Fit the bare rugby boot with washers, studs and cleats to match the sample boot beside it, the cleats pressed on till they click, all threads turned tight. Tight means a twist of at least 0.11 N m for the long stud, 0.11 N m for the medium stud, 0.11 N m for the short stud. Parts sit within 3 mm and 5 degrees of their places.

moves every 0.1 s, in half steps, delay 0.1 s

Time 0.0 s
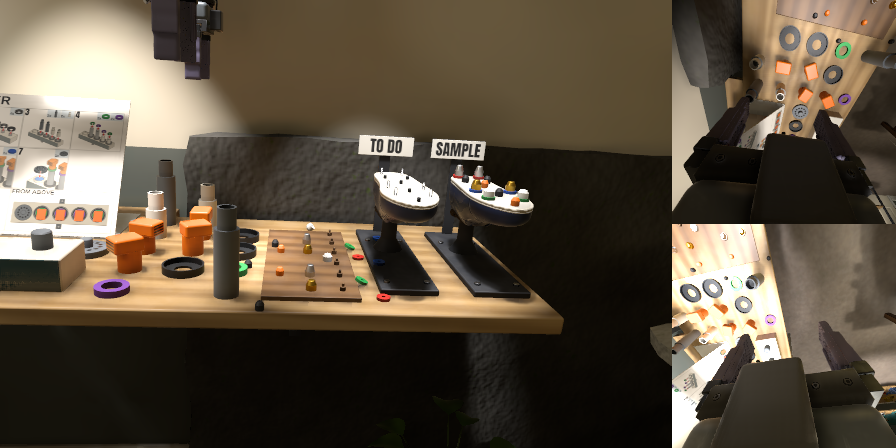C516 R453502423500600500508500400094e370459390 L437509514500600500508500400094e348465503

hold
B500496500
B500485500
B500471500
B500458501
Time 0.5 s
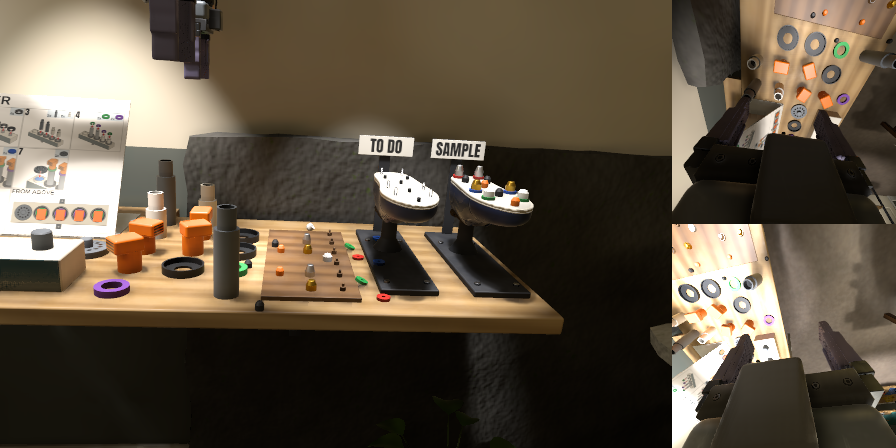C516 R454502419500600500508500400094e370459387 L437509510500600500508500400094e348465500

B500448501
B500443501
B500442500
B500446500
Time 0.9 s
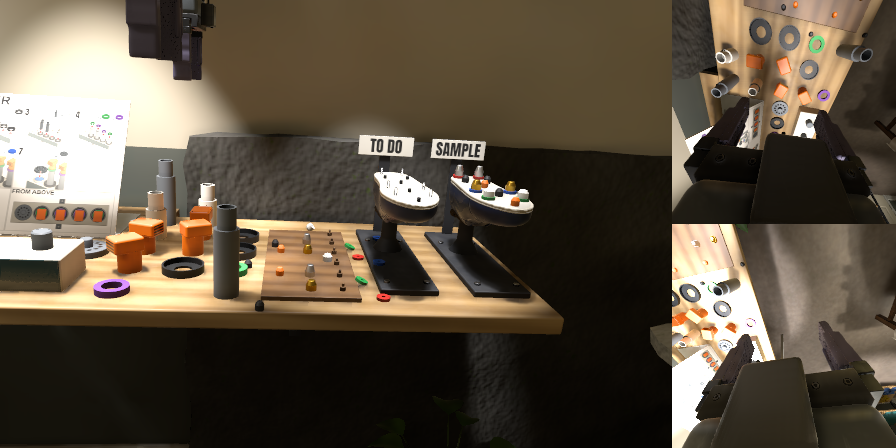C516 R456502395500600500508500400094e372459366 L439509486500600500508500400094e349465479

B500453501
B500464501
B500477500
B500491500
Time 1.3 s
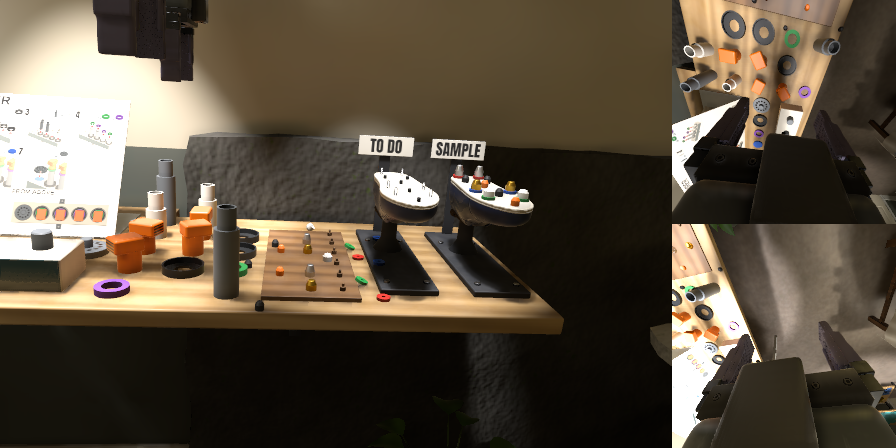C516 R457502376500600500508500400094e373459345 L441509467500600500508500400094e351465458

B505500500
B513502500
B523501500
B532500500
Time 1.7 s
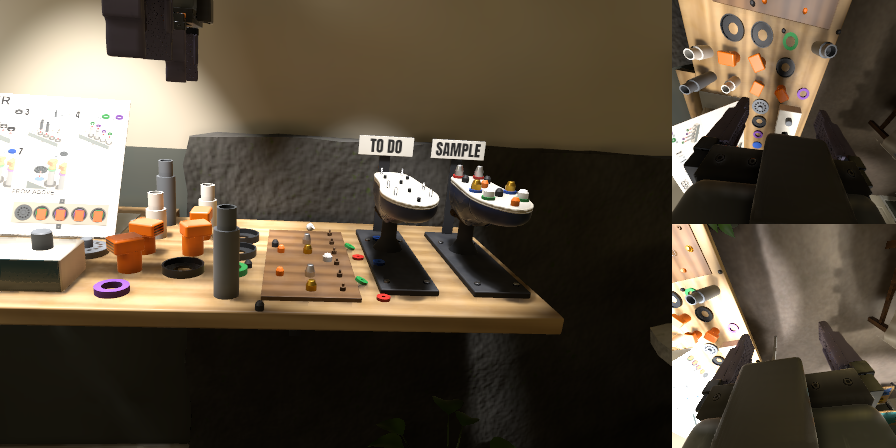C516 R461502376500600500508500400094e376459343 L444509467500600500508500400094e354465456

B540499499
B547499499
B553499500
B559500500
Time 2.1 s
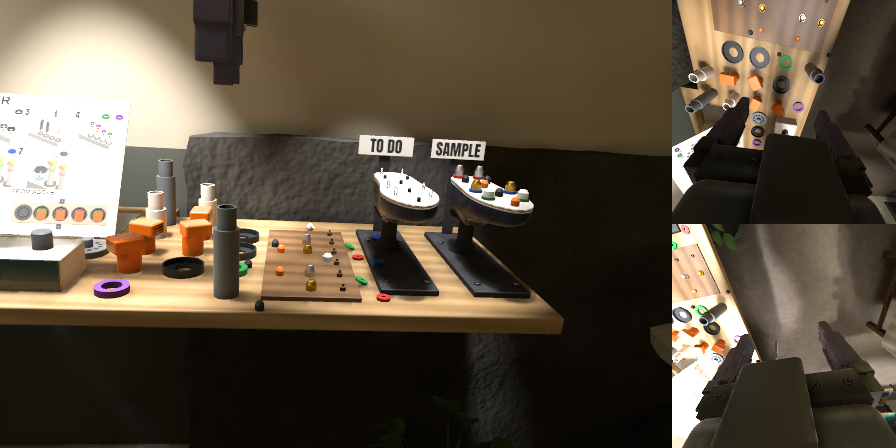C516 R480502377500600500508500400094e393459344 L463509468500600500508500400094e371465457

B563500499
B566500499
B567500500
B567500500
